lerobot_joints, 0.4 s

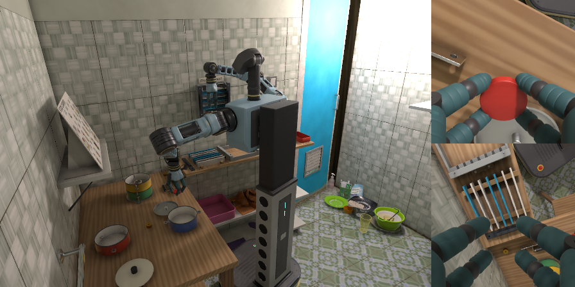R joints 118 19 -85 91 -63 103 112, 403 -20 451, 0 0 -100, -80 60 1, 22, tips 19 -19 131, 19 19 131, -19 19 131, -19 -19 131. L joints 57 92 -97 127 64 -59 50, 289 359 58, 0 0 -100, -99 -13 0, 20, tips 19 18 130, 19 -18 130, -19 -18 130, -19 19 130. Torso joints 754. Base. Camera -806 987 817, 71 -60 -37, -66 -75 -5
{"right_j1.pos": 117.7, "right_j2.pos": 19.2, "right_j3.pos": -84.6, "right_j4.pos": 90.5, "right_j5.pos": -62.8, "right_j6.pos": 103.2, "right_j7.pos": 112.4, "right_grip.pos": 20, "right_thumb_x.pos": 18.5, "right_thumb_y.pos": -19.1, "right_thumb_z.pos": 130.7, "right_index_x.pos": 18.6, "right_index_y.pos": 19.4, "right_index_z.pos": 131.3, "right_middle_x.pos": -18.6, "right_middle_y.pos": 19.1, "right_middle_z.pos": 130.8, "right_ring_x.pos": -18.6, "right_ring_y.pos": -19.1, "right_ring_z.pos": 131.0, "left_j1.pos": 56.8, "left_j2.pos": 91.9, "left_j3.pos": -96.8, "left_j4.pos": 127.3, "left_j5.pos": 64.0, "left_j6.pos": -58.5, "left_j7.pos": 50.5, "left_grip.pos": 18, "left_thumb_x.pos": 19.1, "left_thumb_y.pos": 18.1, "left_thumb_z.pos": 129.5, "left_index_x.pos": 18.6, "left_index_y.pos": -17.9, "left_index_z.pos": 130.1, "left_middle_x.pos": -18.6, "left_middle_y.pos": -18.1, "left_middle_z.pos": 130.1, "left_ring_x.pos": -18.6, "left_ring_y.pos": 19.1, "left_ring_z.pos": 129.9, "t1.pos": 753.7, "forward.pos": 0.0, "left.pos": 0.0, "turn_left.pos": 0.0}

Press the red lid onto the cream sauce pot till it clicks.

{"right_j1.pos": 117.7, "right_j2.pos": 19.3, "right_j3.pos": -84.6, "right_j4.pos": 90.6, "right_j5.pos": -62.8, "right_j6.pos": 103.2, "right_j7.pos": 112.4, "right_grip.pos": 20, "right_thumb_x.pos": 18.5, "right_thumb_y.pos": -19.9, "right_thumb_z.pos": 130.8, "right_index_x.pos": 18.6, "right_index_y.pos": 19.4, "right_index_z.pos": 131.3, "right_middle_x.pos": -18.6, "right_middle_y.pos": 18.5, "right_middle_z.pos": 130.8, "right_ring_x.pos": -18.6, "right_ring_y.pos": -19.5, "right_ring_z.pos": 131.0, "left_j1.pos": 65.7, "left_j2.pos": 85.3, "left_j3.pos": -85.4, "left_j4.pos": 113.0, "left_j5.pos": 80.4, "left_j6.pos": -72.9, "left_j7.pos": 20.4, "left_grip.pos": 4, "left_thumb_x.pos": 18.1, "left_thumb_y.pos": 0.6, "left_thumb_z.pos": 122.2, "left_index_x.pos": 18.6, "left_index_y.pos": 10.2, "left_index_z.pos": 115.6, "left_middle_x.pos": -18.6, "left_middle_y.pos": 10.1, "left_middle_z.pos": 115.6, "left_ring_x.pos": -18.6, "left_ring_y.pos": -9.3, "left_ring_z.pos": 115.5, "t1.pos": 753.7, "forward.pos": 0.1, "left.pos": 0.0, "turn_left.pos": 0.0}
